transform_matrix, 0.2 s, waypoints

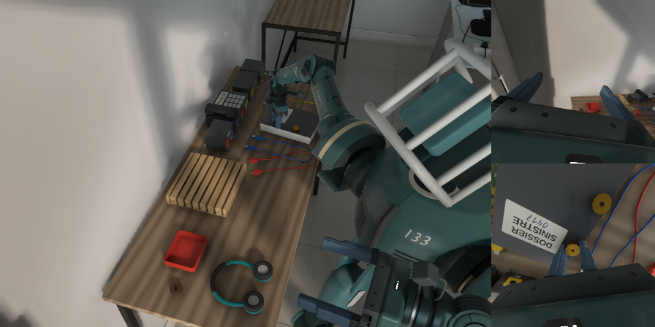R -115 -752 52, 1 0 -100, 26 97 0, 25. L 367 68 557, 57 -82 -7, -82 -55 -17, 110. Base. Camera 614 296 1112, -34 -61 -71, -86 51 -2
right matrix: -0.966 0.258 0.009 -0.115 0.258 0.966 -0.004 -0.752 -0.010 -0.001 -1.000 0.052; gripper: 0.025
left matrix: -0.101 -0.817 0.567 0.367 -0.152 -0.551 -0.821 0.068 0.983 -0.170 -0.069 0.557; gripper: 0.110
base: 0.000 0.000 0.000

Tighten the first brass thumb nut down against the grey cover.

right matrix: -0.755 0.655 0.010 -0.116 0.655 0.755 0.004 -0.750 -0.005 0.010 -1.000 0.049; gripper: 0.000
left matrix: -0.102 -0.817 0.567 0.366 -0.154 -0.551 -0.821 0.067 0.983 -0.170 -0.070 0.557
